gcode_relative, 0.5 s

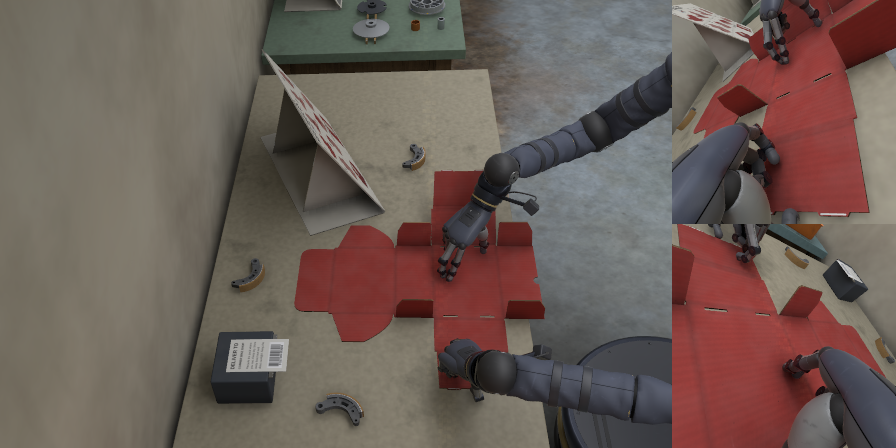R 548 -37 15, 3 1 -100, 72 69 3, 96, tips 16 -11 122, 23 104 125, 6 106 125, -10 40 66, -21 39 60. L 561 259 0, 4 -8 -100, -42 90 -9, 32, tips 14 -13 108, 16 -78 108, 6 -43 74, -10 -40 66, -21 -39 60. Base. Camera 667 1130 1251, 10 -72 -69, -100 -7 -7

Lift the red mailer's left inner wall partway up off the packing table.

T2 G91 G1 X0.5 Y-7.9 Z38.8 A0.0 B0.0 C0.0 S16.0
T2 M100 (thumb) 3.1 -2.8 -1.5
